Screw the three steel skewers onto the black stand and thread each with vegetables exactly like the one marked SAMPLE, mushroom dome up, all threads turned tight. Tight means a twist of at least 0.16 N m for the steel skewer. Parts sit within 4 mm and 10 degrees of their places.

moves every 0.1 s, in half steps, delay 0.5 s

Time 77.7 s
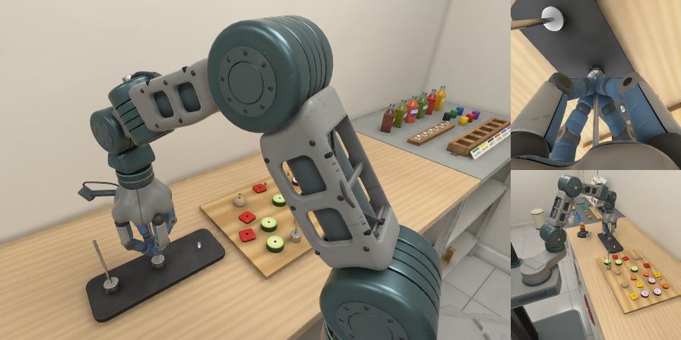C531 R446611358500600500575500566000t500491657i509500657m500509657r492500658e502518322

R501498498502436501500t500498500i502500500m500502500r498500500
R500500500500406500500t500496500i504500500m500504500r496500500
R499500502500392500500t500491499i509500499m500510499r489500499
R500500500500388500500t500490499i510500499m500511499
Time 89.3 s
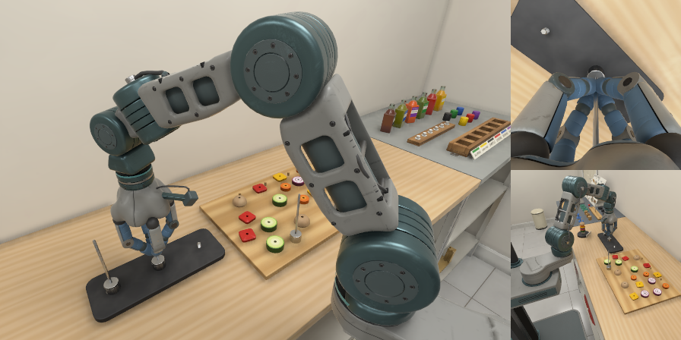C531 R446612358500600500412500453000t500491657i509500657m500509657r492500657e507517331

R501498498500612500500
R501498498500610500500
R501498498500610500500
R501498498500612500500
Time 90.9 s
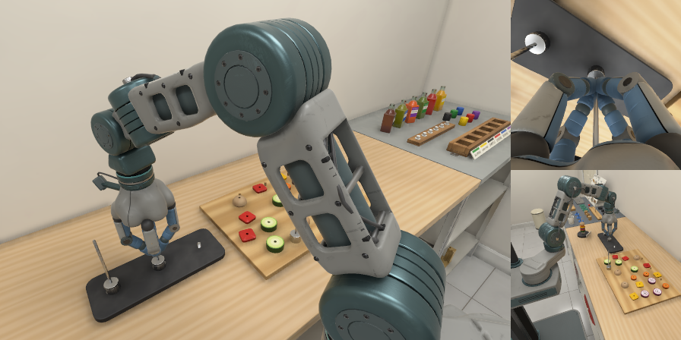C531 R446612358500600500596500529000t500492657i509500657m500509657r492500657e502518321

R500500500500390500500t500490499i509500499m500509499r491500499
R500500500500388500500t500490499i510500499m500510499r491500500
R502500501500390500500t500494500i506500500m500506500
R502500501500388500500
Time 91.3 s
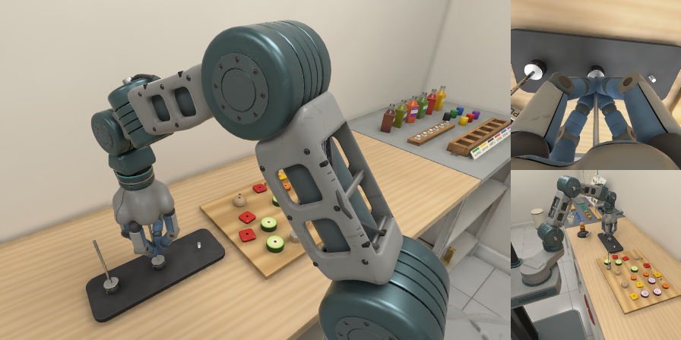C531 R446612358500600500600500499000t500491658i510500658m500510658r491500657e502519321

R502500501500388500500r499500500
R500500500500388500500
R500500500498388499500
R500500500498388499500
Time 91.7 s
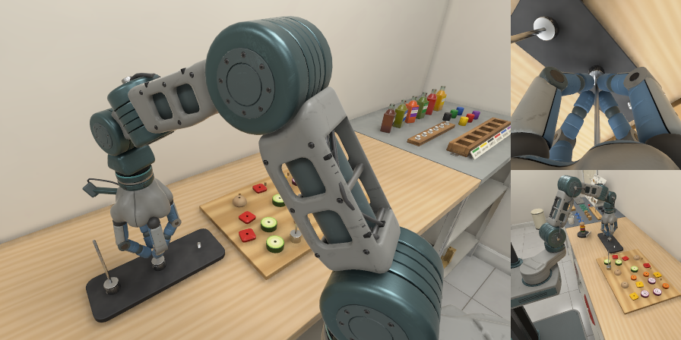C531 R446612357500600500573500569016t500482657i518500657m500517657r483500657e502518323

R499500502500390500500e504500506
R500498500500390500500
R500498500500388500500
R501500503500388500500
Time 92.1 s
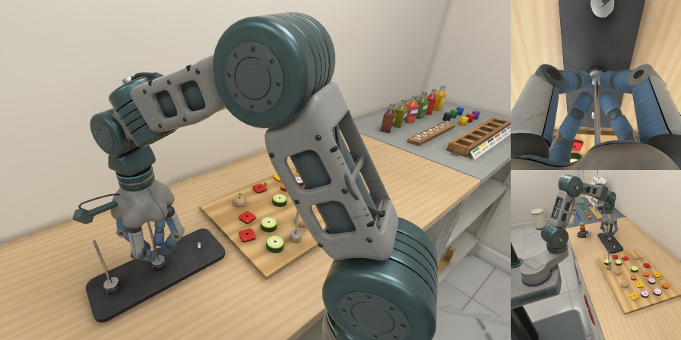C531 R446612358500600501498499600020t500480657i520500657m500520657r480500657e504517325

R502500501500388500500
R501500498500388500500
R500500500500390500500
R499500502500390500500
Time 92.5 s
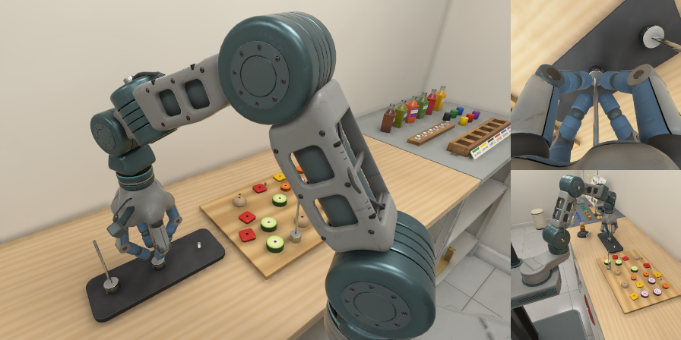C531 R446612357500600500425500566020t500480657i520500657m500520657r480500657e505517327

R500500500500388500500
R501500498500388500500
R500500500500388500500
R500500500500388500500
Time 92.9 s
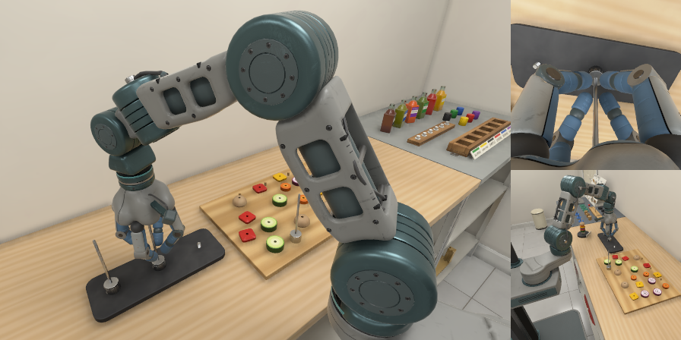C531 R446612358500600500401500488020t500480657i520500657m500520657r480500657e506517330

R500500500500388500500
R500498500500390500500
R500498500500390500500
R500500500500388500500
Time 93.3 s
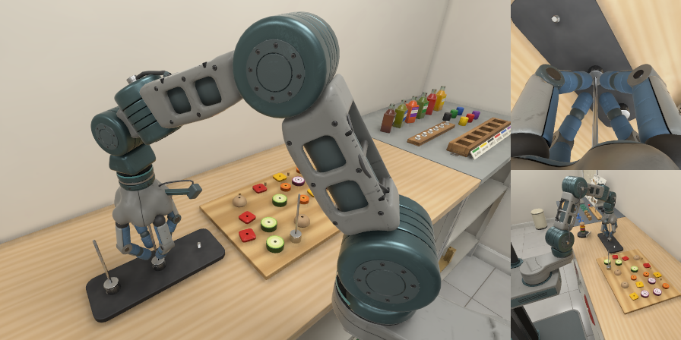C531 R446612358500600500442500419020t500480657i520500657m500520657r480500657e508518332

R500500500500398500500t500504500i496500500m500496500r504500500
R502500501500416500500
R500500500500444500500t500504500i496500500m500496500r504500500
R500500500500474500500t500504500i495500500m500496500r504500500
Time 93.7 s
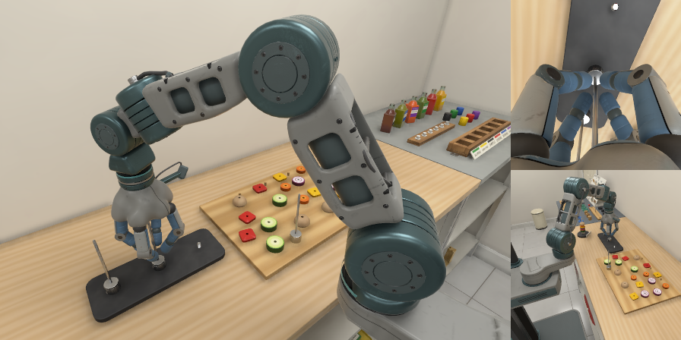C531 R446612358500600500521500402020t500480657i520500657m500520657r480500657e509518335

Rt500504500m500496500r504500500
Rt500504500i495500500m500496500r504500500
Rt500505500i495500500m500496500r505500500
Rt500505500i495500500m500495500r505500500
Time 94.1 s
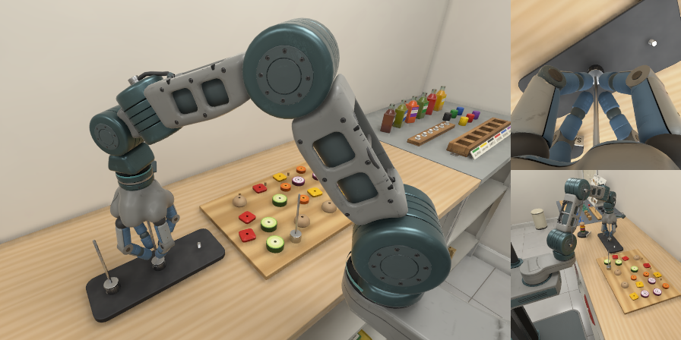C531 R446612358500600500581500442015t500483657i518500657m500517657r483500657e510519336

Rt500501500i494500500m500495500r505500500
R500500500500508500500t500500499i499500499m500494499r507500499
R500500500500530500500t500508496i489500494m500490494r511500494
R500500500500556500500t500517491i477500485m500479486r522500486
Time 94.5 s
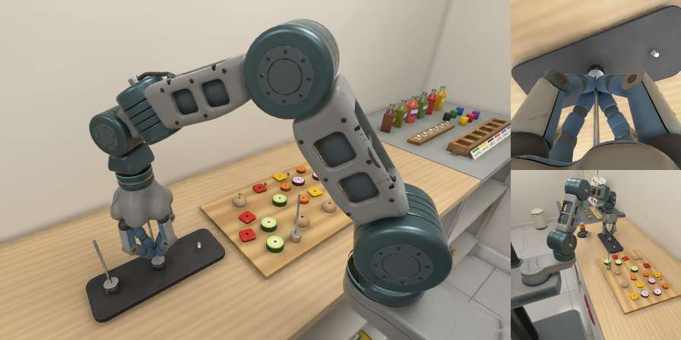C531 R446612358500600500588500452007t500487657i513500657m500513657r487500657e510520337

R500500500500580500500t500523486i467500476m500470477r530500476
R502498501500596500500t500524484i465500473m500468475r532500474
R502498501500602500500t500523485i466500474r532500475
R503498499500602500500
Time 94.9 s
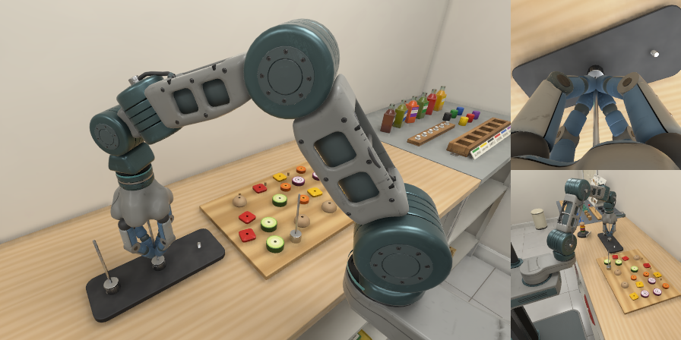C531 R446612358500600500586500450003t500489658i511500659m500511659r490500659e510520337

R501498498500602500500
R501498498500602500500
R501498498500602500500
R503498499501602498500
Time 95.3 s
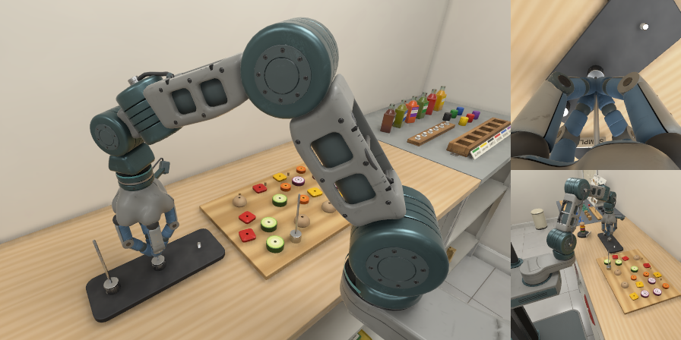C531 R446612358500600500547500412000t500491657i509500657m500509657r492500657e509519336

R503498499501602498500e489496483
R501498498500602500500
R501498498500602500500
R501498498500600500500
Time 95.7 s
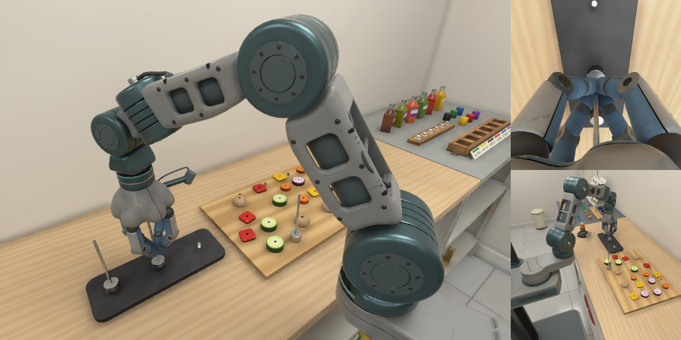C531 R446612358500600500474500404000t500491657i509500657m500509657r492500657e508518334

R501498498500600500500
R501498498500602500500
R501498498500602500500
R501498498500602500500
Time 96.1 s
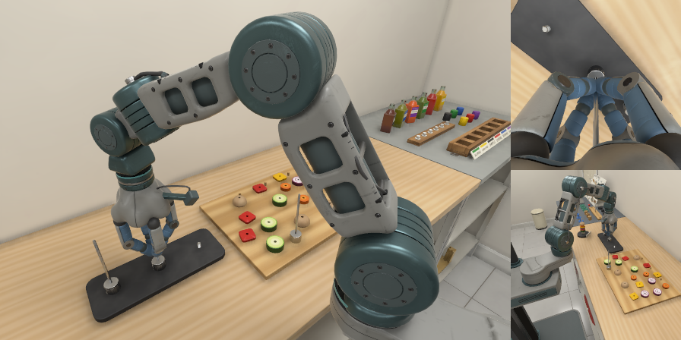C531 R446612358500600500414500449000t500491657i509500657m500508657r492500657e506517331

R501498498500602500500
R501498498500596500500
R501498498500582500500
R501498498500554500500t500515491i477500485m501478486r522500486
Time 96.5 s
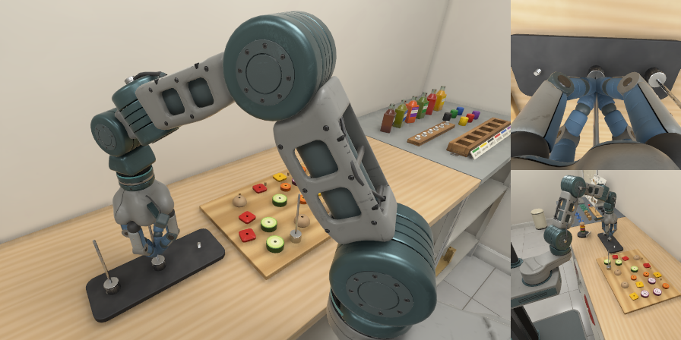C531 R446612358500600500402500521000t500491657i509500657m500509657r492500657e505517329

R501498498500504500500t500504498i494500497m500495497r505500497
R501498498500456500500t500498500i501500500m500501500r498500500
R500498500500424500500t500496500i503500500m500503500r496500500
R500500500500410500500t500493500i507500499m500505499r494500499
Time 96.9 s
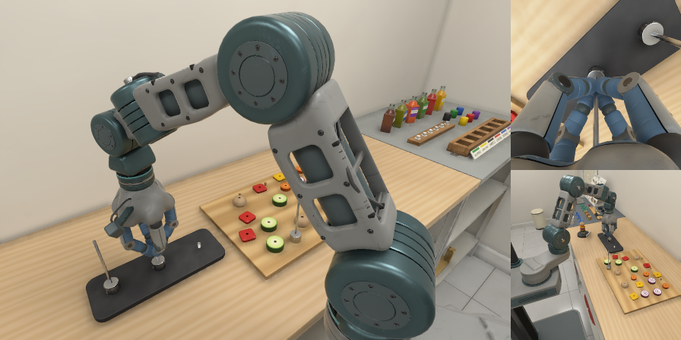C531 R446612358500600500443500582000t500491657i509500657m500509657r492500657e504517327

R500500500500406500500t500482500i520500499m500519499r480500499
R500500500500404500500i517500500r483500500
R500500500500404500500i511500500m500512500r488500500
R500500500500404500500
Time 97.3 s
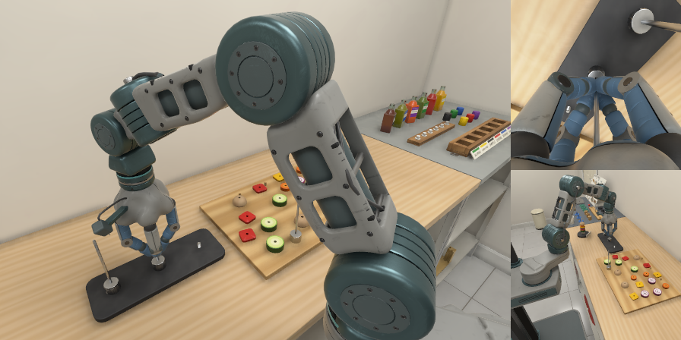C531 R446612358500600500449500586001t500491657i510500658m500511658r490500658e504517326

R500500500500404500500
R499498502500404500500
R499498502498406499500
R500500500498410499500
